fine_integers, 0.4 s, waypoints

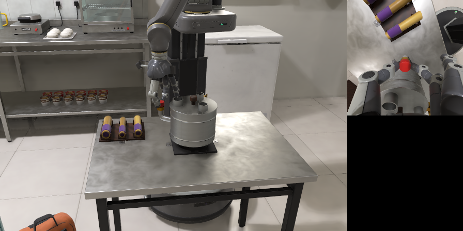R 399 -281 162, 0 0 -100, -74 67 0, 26, tips 0 -26 175, 30 97 176, 0 23 177, -30 97 176. Camera 1548 -587 663, -86 27 -43, 30 95 0
39923,-28105,16199,-12680,28688,12,2600,0,-2599,17499,3034,9734,17566,0,2331,17680,-3034,9741,17565

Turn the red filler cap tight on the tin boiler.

39952,-27934,16367,-11647,29071,-492,3111,0,-2850,17532,3034,9699,17583,0,2555,17707,-3034,9705,17582
